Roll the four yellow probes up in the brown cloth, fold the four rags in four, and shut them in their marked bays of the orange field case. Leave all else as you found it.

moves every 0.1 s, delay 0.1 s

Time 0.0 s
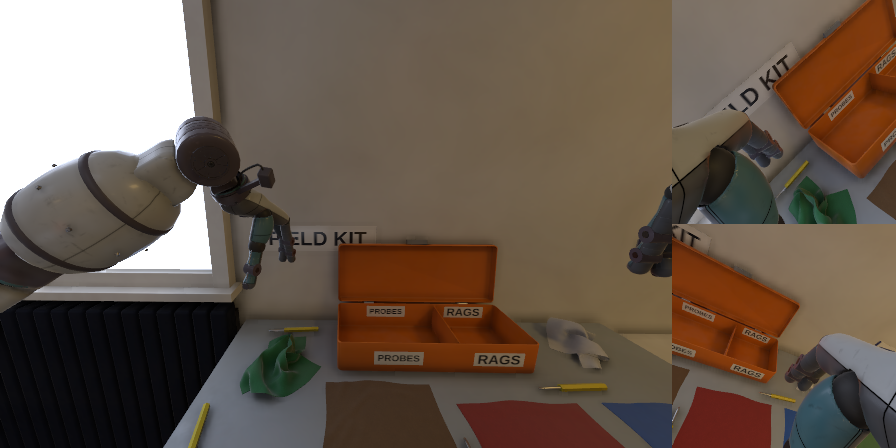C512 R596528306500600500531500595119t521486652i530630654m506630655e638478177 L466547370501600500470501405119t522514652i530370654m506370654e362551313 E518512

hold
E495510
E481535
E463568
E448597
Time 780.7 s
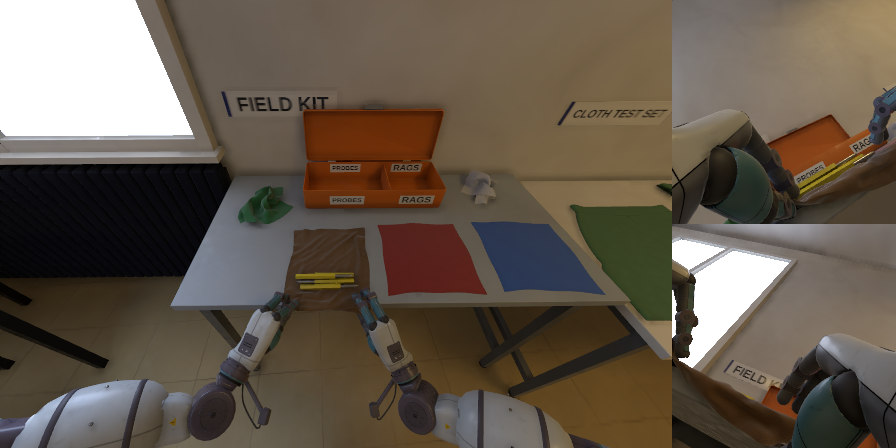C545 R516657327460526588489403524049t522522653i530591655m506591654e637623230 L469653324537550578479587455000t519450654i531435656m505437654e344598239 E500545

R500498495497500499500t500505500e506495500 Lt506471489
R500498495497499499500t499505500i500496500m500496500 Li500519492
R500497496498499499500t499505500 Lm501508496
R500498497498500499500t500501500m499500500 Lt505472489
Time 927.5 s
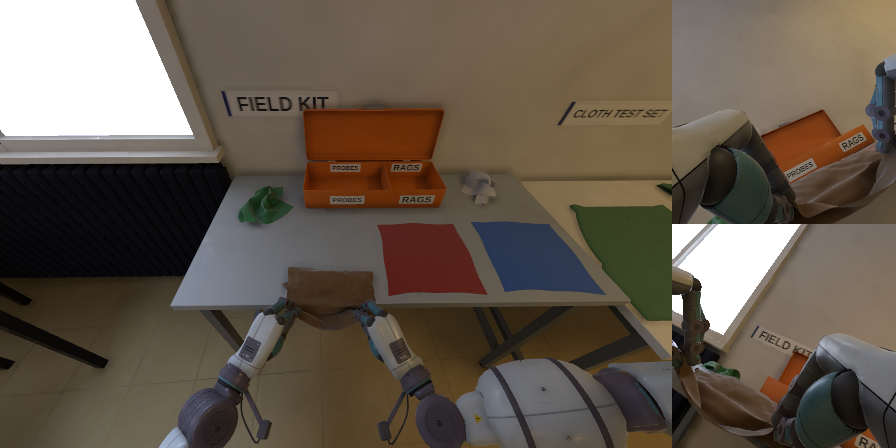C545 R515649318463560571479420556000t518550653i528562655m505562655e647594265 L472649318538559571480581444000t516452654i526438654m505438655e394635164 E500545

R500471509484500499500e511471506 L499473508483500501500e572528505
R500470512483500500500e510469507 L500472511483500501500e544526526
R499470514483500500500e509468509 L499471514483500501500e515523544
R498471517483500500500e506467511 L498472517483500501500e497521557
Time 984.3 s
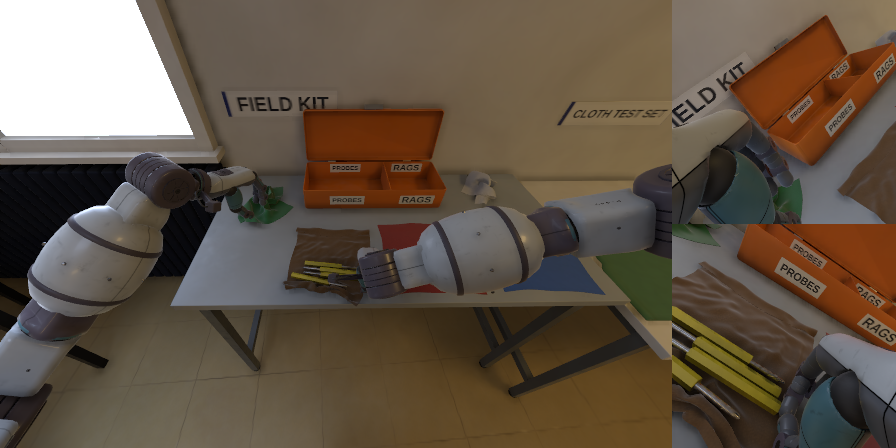C545 R520655346501600500512499599000t524549633i528565635m509556579e623555311 L442611378512597523459526412029t521467653i530417655m506417655e365616260 E500545

hold
R502499499
R504498498
R506496497500499500500
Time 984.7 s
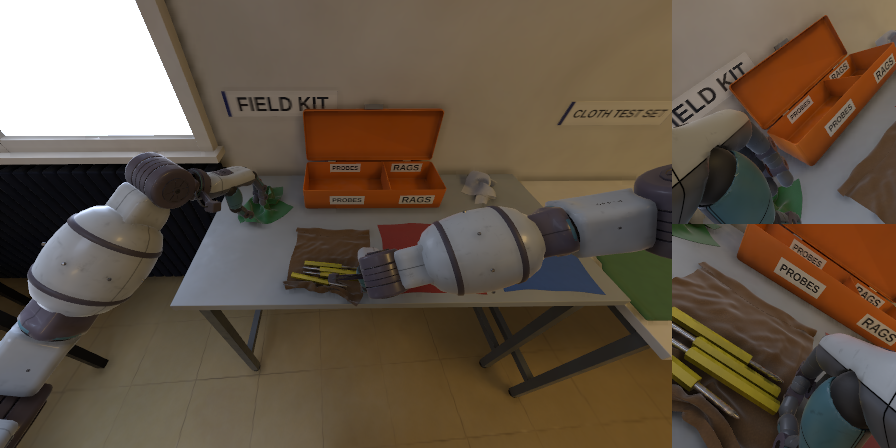C545 R520655345500600501512499599000t524549633i528565635m509556579e623555310 L442611378512597523459526412029t521467653i530417655m506417655e365616260 E500545

R508493496501499501500t500502499i500498499m500500499
R508489494503497501500t500500499i500500499m500500502
R506487492506495500500t500499500i500503500m500500507
R505485490508493500500t500495500i499507500m500497511e512493491
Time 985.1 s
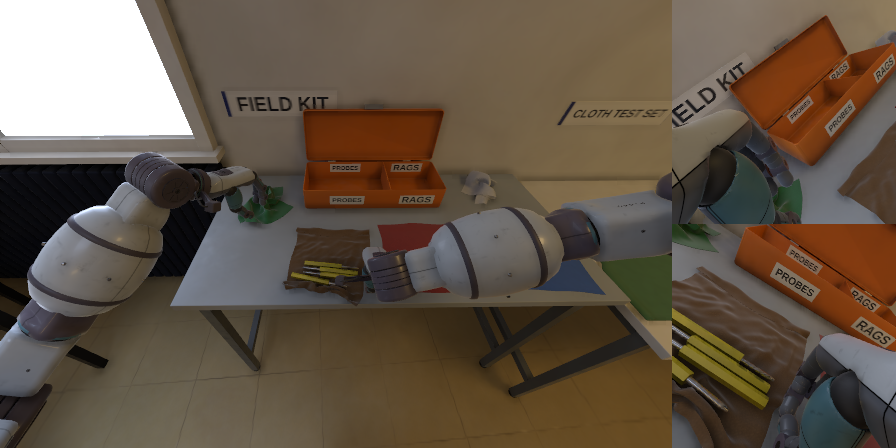C545 R523651343500600503509497600000t524549633i528566635m509556580e627553307 L442611378512597523459526412029t521467653i530417655m506417655e365616260 E500545

R503485489509493500500t500498500i499504500m500499510
R503485490509493500500t500496500i499505500m500500507
R503486490509493500500m500500503
R503488491508493500500t500495500i499505500m500500502
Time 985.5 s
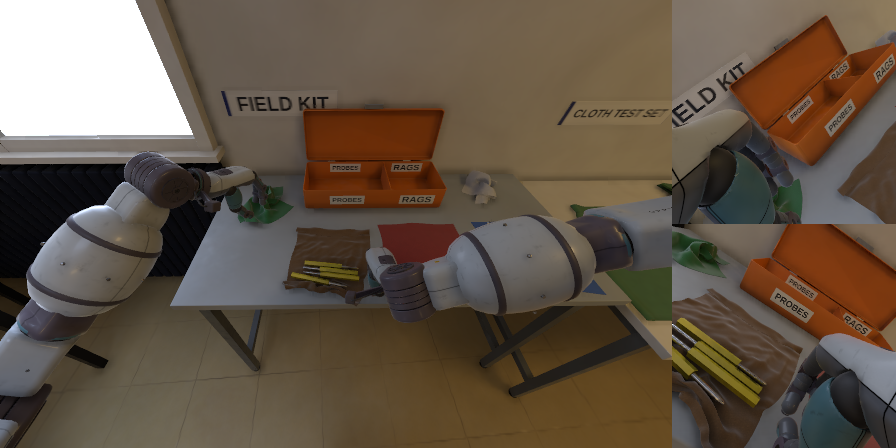C545 R524645340499599516499484599000t524545633i527572635m509554592e632551303 L442610378512597523459526412029t521467653i530417655m506417655e365616260 E500545

R503490492507494500500t500498500i500502500
R501492495505496500500t500497500i499503500e506497495
R501495496503498500500i500502500
R500497499502499500500
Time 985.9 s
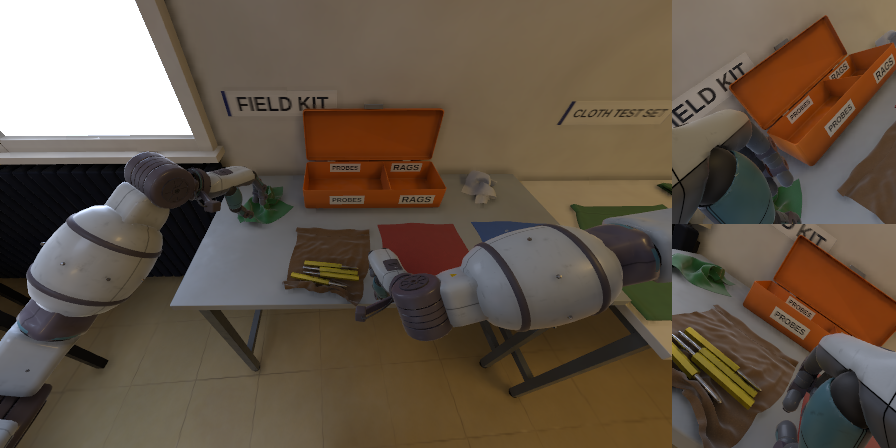C545 R525641337498597525492475597003t524541633i526576635m509554593e636551300 L441610378512597523459526412029t521467653i530417655m506417655e365616260 E500545

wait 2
Ri500499500
hold
L499502497500501500500
L498505493500502500500
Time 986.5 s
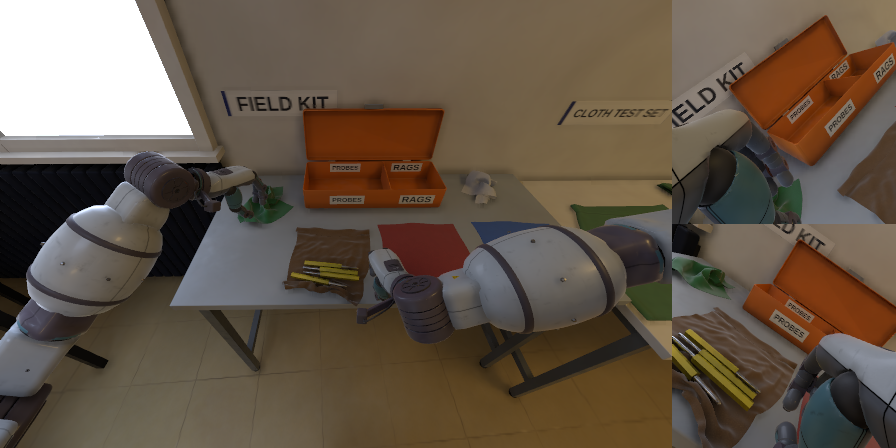C545 R525640337497597526492474596004t524540633i527576635m509554593e636550299 L442610378512597523459526412029t521467653i530417655m506417655e365616260 E500545

L496509488499503501500
L495512483499505501500
L494515479498506501500
L493518476498507501500
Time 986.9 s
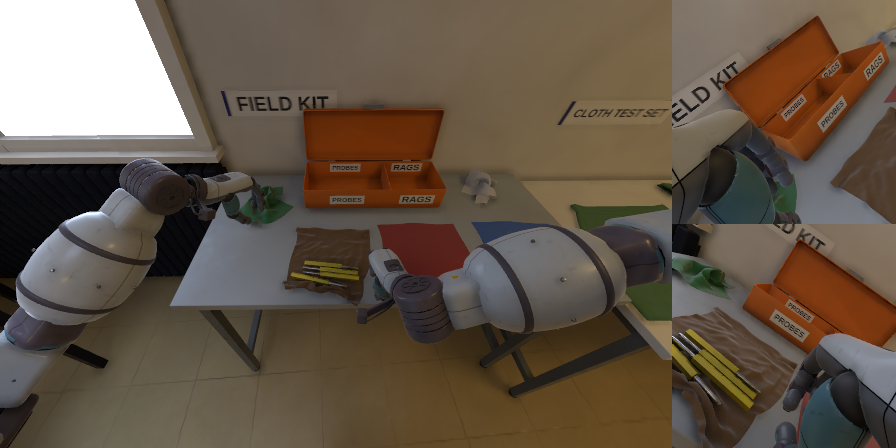C545 R525640337497597526492474596004t524540633i527576635m509554593e636550299 L440613374512597522455525414029t521467653i530417655m506417655e362616255 E500545

L493518474498508501500
L495519474498508501500
L498519474498508501500
L502519474498507501500
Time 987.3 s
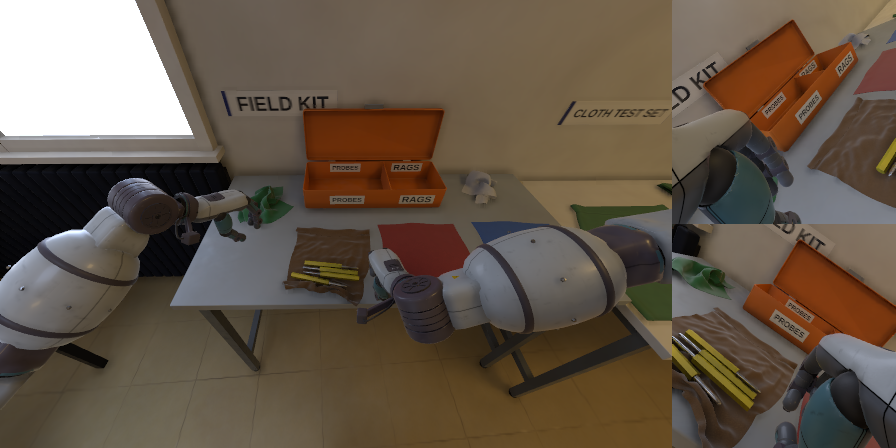C545 R525640337497597526492474596004t524540633i527576635m509554593e637550299 L438621363512598519446522419029t521467653i530417655m506417655e356613245 E500545

L506519474498507501500
L508519475498507501500
L509519475499507500500
L510519476499506500500
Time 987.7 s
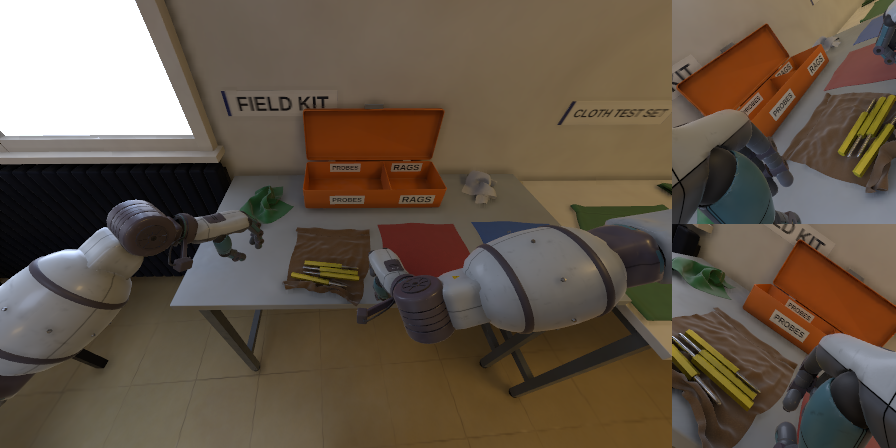C545 R525640337497597526492474596004t524540633i527576635m509554593e636550299 L439629353512598515438519424029t521467653i530417655m506417655e352611237 E500545

L508517478498505501500
L507514481499505501500
L505510486499504500500
L504508490
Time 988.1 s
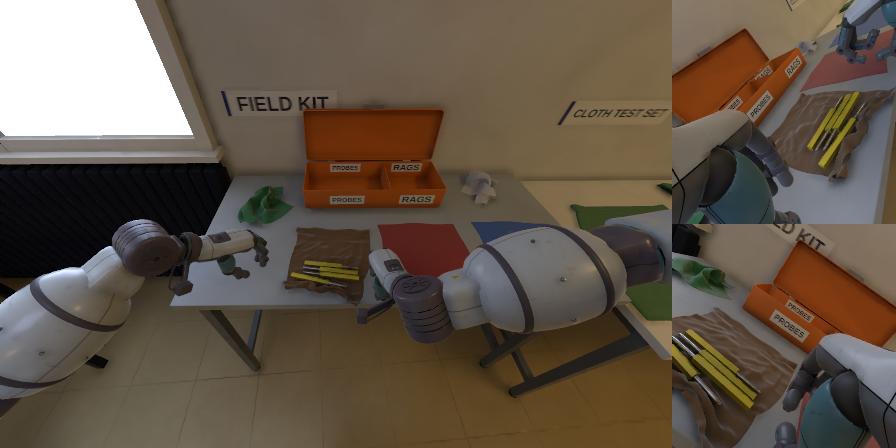C545 R525640337497597526492474596004t524540633i527576635m509554593e636550299 L443635344512598513432518429029t521467653i530417655m506417655e351611231 E500545

L502503496499501500500
hold
hold
hold
